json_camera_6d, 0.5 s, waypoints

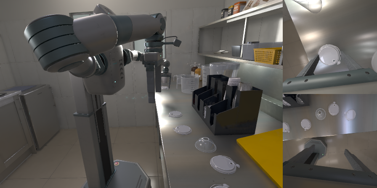R 57 0 625, 5 95 30, -28 30 -91, 128. L 261 -81 1734, -2 95 31, 99 7 -15, 93. Base. Camera 494, -6 -95 -30
{"right": {"position": [0.057, 0.000, 0.625], "rotation": [0.960, 0.033, -0.279, -0.275, 0.302, -0.913], "gripper": 0.128}, "left": {"position": [0.261, -0.081, 1.734], "rotation": [0.170, -0.302, 0.938, 0.985, 0.075, -0.154], "gripper": 0.093}, "base": [0.000, 0.000, 0.000]}

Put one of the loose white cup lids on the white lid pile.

{"right": {"position": [0.057, 0.001, 0.625], "rotation": [0.960, 0.032, -0.279, -0.275, 0.303, -0.912], "gripper": 0.128}, "left": {"position": [0.240, -0.082, 1.544], "rotation": [0.670, -0.253, 0.697, 0.742, 0.250, -0.622], "gripper": 0.092}, "base": [0.000, 0.000, -0.001]}
